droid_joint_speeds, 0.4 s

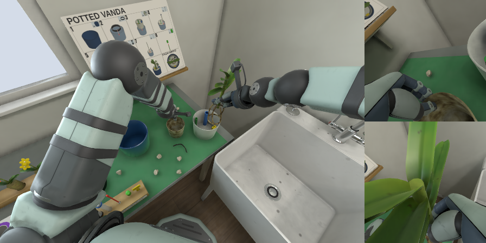R joints 147 15 37 110 16 -7 64, 529 4 1079, 7 81 -58, 77 -42 -49, 0, tips 8 43 100, 16 34 101, 5 38 52, -8 37 47. L joints 126 -5 5 101 11 11 28, 579 174 874, 4 -14 -99, -94 -35 1, 0, tips 13 -35 104, 20 -45 105, 6 -45 105, -8 -34 53. Torso joints 719. Base. Head 15 51. Camera 128 19 1446, 60 16 -78, 25 -97 0

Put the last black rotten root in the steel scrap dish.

[0.00, 0.00, 0.00, 0.00, 0.00, 0.00, 0.00, 1.00, 0.000, 0.000, 0.000, 0.000, 0.000, 0.000, 0.000, 0.000, 0.000, 0.000, 0.000, 0.000, -0.05, 0.12, -0.11, -0.17, -0.11, -0.10, -0.16, 1.00, 0.000, 0.000, 0.000, 0.000, 0.000, 0.000, 0.000, 0.000, 0.000, 0.000, 0.000, -0.003, 0.000, 0.000, 0.000, 0.000, 0.00, 0.00]
